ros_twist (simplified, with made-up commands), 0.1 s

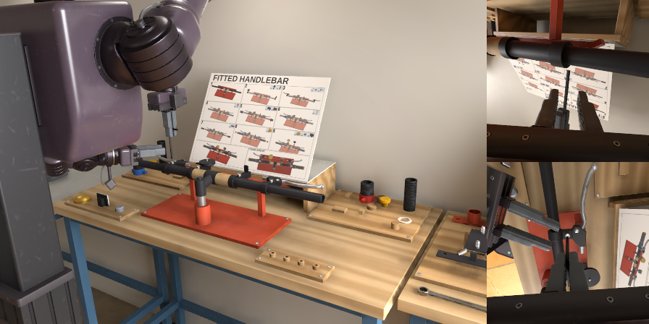R 460 114 215, 0 0 -100, 100 -2 0, 4. L 431 140 166, 85 -52 -9, 52 85 0, 25. Base. Camera -479 -784 545, 78 54 -32, 55 -83 -5

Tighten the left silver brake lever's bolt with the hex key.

right_twist: {linear: {x: 0.000, y: 0.000, z: 0.000}, angular: {x: 0.00, y: 0.00, z: 0.00}}
right_gripper: {position: 0.000}
left_twist: {linear: {x: 0.000, y: -0.007, z: -0.002}, angular: {x: 0.00, y: 0.00, z: 0.00}}
left_gripper: {position: 0.025}
cmd_vel: {linear: {x: 0.000, y: 0.000}, angular: {z: 0.00}}
